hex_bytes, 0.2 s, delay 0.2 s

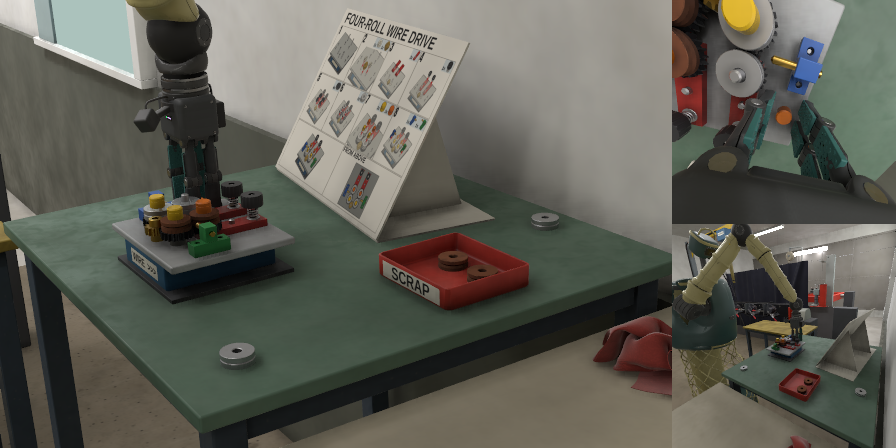R -218 446 1400, 1 100 0, -52 0 85, 33. Base. Camera 1379, -2 34 94, 100 5 0

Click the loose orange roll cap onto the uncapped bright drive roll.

800800800800800800E28800800800
